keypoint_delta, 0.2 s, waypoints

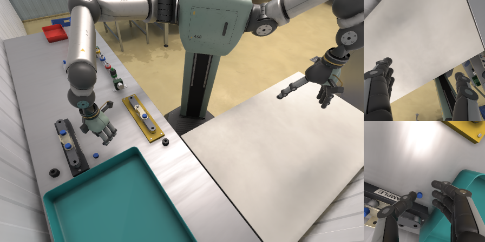R -284 662 409, 0 100 1, 91 1 -41, 31, tips 0 -25 145, 23 24 147, 0 24 147, -23 23 146. L 461 449 466, 0 100 0, -100 0 9, 126, tips 0 76 145, 23 -74 147, 0 -74 147, -23 -74 147. Base. Camera 765, 5 80 60, 100 -6 0

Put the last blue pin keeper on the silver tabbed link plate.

R470515468499500510495501486t500500500i500500499m500501500r500500500 L500500499500501501500501501 B500500500
